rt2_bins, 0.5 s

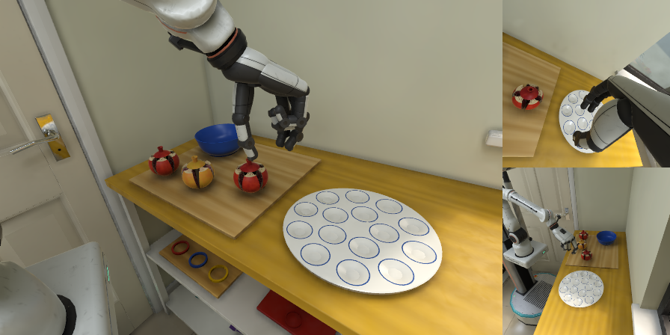R 547 44 233, 0 -1 -100, 100 2 0, 58, tips 22 25 177, 34 102 178, 9 106 178, -14 57 94, -30 55 85. Base. Camera 282 -365 452, 41 77 -48, 86 -51 -9

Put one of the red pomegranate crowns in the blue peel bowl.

0 146 208 166 128 128 131 201 128 138 128 128 122 128 128 119 128 128 128 128 128 128 128 128 128 128
